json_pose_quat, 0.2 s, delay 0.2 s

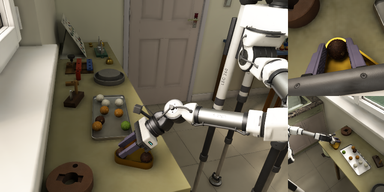R 752 -140 844, 64 -40 -66, -54 -84 0, 37. Camera 1079 306 1352, -59 -65 -48, -76 65 6
{"arm": {"position": [0.752, -0.140, 0.844], "rotation": [0.114, 0.874, -0.254, 0.399], "gripper": 0.037}}

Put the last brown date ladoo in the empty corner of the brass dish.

{"arm": {"position": [0.752, -0.141, 0.845], "rotation": [0.114, 0.874, -0.253, 0.398], "gripper": 0.045}}
